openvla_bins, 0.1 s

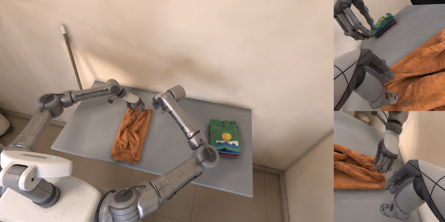R -43 -8 1230, 0 62 78, -74 -53 42, 32, tips 15 27 134, 25 75 136, 6 75 135, -11 76 131. L -197 2 1335, 11 63 77, -97 -9 22, 30, tips 15 -28 134, 25 -74 135, 7 -74 135, -12 -74 131. Base. Camera 1104, 1 -62 -79

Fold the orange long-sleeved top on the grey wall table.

128 128 128 128 128 128 79 128 128 128 128 128 128 128 128 128 128 128 128 124 125 121 128 126 126 73 128 128 128 128 128 128 128 128 128 128 129 128 128 128 128
